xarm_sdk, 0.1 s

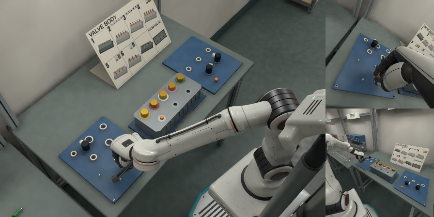R 421 423 66, 0 0 -100, 100 -6 0, 5, tips 22 53 177, 34 76 178, 9 82 178, -14 58 83, -30 58 75. Base. Camera -111 679 1224, 45 -38 -81, -64 -77 0
arm.set_servo_cartesian([420.5, 422.6, 65.7, 179.9, -0.2, 86.3])
arm.set_gripper_position(32)
arm.move_thumb(21.6, 52.6, 176.7)
arm.move_index(33.6, 76.4, 178.5)
arm.move_middle(8.6, 81.7, 177.8)
arm.move_ring(-13.8, 58.4, 82.6)
arm.move_little(-30.5, 58.5, 74.9)
base.move(0.0, 0.0, 0.0)

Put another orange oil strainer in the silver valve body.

arm.set_servo_cartesian([424.1, 411.9, 80.8, 179.9, -0.1, 86.3])
arm.set_gripper_position(0)
arm.move_thumb(22.4, 59.5, 174.8)
arm.move_index(32.7, 73.3, 177.5)
arm.move_middle(8.3, 78.5, 177.0)
arm.move_ring(-14.6, 59.7, 81.9)
arm.move_little(-30.3, 58.6, 74.1)
base.move(-0.1, -0.1, 0.0)
